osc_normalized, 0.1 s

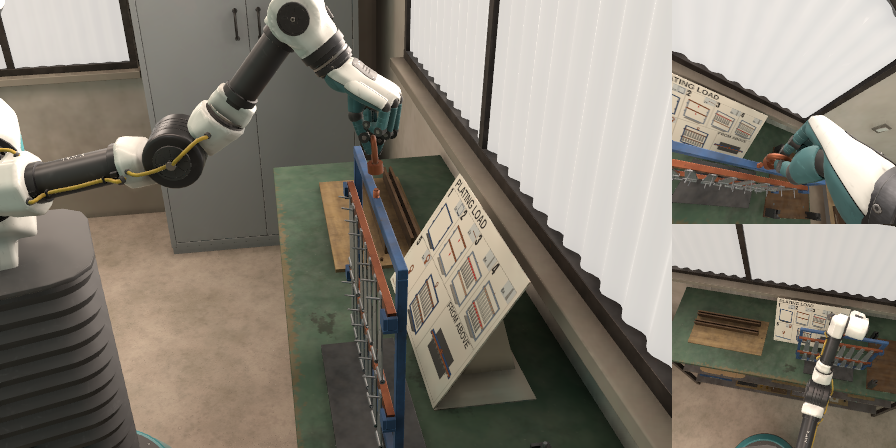R 596 -488 1283, 0 0 -100, 86 -51 0, 0, tips 15 39 124, 17 50 125, 7 44 66, -10 42 59, -21 41 53. Base. Camera 193 -1334 1681, 32 81 -49, 92 -38 -3

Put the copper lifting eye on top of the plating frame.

[0.000, -0.001, -0.038, 0.000, 0.000, 0.000, 1.00, 0.000, 0.000, 0.000, 0.000, 0.000, 0.000, 0.000, 0.000, 0.000, 0.000, 0.000, 0.000, 0.000, 0.000, 0.000, 0.000, 0.000, 0.000]
